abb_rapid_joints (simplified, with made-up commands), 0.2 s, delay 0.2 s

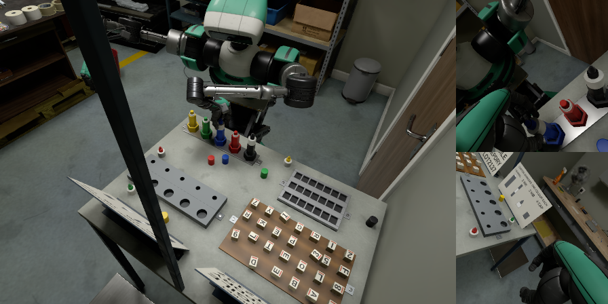R joints 135 71 -90 97 102 -79 4, 549 -308 1062, 0 0 -100, 90 43 0, 17, tips 15 24 124, 15 69 125, 6 43 74, -10 40 66, -22 39 60. L joints 129 25 -99 90 141 -113 -123, 417 75 967, 0 0 -100, 97 -24 0, 25, tips 15 -27 124, 24 -66 125, 6 -67 126, -10 -42 56, -22 -42 51. Torso joints 139. Base. Camera 1084 399 1639, -61 -26 -75, -43 90 3
T_ROB_R: MoveAbsJ [135.1,70.8,-89.8,97.3,101.5,-79.3,4.2], v10, fine, tool0;
T_ROB_R: g_MoveTo 16.8;
T_ROB_R: Set_thumb [15.1,24.5,124.5];
T_ROB_R: Set_index [15.5,69.2,125.4];
T_ROB_R: Set_middle [6.1,43.5,74.3];
T_ROB_R: Set_ring [-10.2,40.1,65.8];
T_ROB_R: Set_little [-21.7,38.7,59.7];
T_ROB_L: MoveAbsJ [128.6,24.7,-99.4,90.0,140.7,-113.3,-123.5], v10, fine, tool0;
T_ROB_L: g_MoveTo 25.1;
T_ROB_L: Set_thumb [15.0,-26.6,124.3];
T_ROB_L: Set_index [24.5,-66.4,125.3];
T_ROB_L: Set_middle [6.4,-67.0,125.6];
T_ROB_L: Set_ring [-10.1,-42.2,56.0];
T_ROB_L: Set_little [-22.1,-42.1,50.7];
Set_torso [139.3];
Set_base [0.0,0.0,0.0];

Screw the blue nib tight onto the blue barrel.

T_ROB_R: MoveAbsJ [135.2,70.8,-89.8,97.4,101.6,-79.4,4.3], v10, fine, tool0;
T_ROB_R: g_MoveTo 17.0;
T_ROB_R: Set_thumb [15.2,24.2,124.5];
T_ROB_R: Set_index [15.4,69.0,125.3];
T_ROB_R: Set_middle [6.4,43.6,74.6];
T_ROB_R: Set_ring [-10.3,40.3,65.4];
T_ROB_R: Set_little [-21.4,38.7,59.7];
T_ROB_L: MoveAbsJ [132.7,36.7,-104.4,96.7,148.4,-92.5,-93.1], v300, fine, tool0;
T_ROB_L: g_MoveTo 35.0;
T_ROB_L: Set_thumb [15.0,-21.5,124.3];
T_ROB_L: Set_index [24.4,-71.7,125.3];
T_ROB_L: Set_middle [6.4,-72.3,125.6];
T_ROB_L: Set_ring [-10.1,-40.6,61.8];
T_ROB_L: Set_little [-21.6,-40.4,55.1];
Set_base [0.0,0.2,0.0];
